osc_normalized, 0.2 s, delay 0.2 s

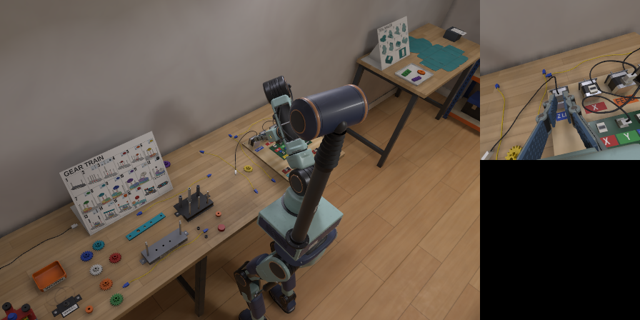R 518 -262 85, 70 2 -71, 2 -100 -1, 16. Base. Camera -437 882 1384, 48 -52 -71, -66 -75 9

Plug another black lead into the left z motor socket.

[-0.004, 0.003, -0.001, 0.000, 0.000, 0.000, 0.55, 0.000, 0.000, 0.000]
